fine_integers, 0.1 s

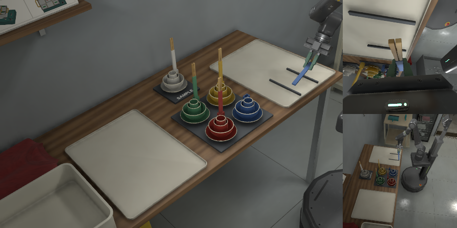R 391 -78 113, 13 57 -81, -99 2 -14, 17. Base. Camera -182 1431 1155, 54 -56 -63, -77 -63 -11
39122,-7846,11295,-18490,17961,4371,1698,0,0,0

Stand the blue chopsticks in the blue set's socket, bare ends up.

39876,-6445,13896,-19962,17221,3011,774,5,-3,-1
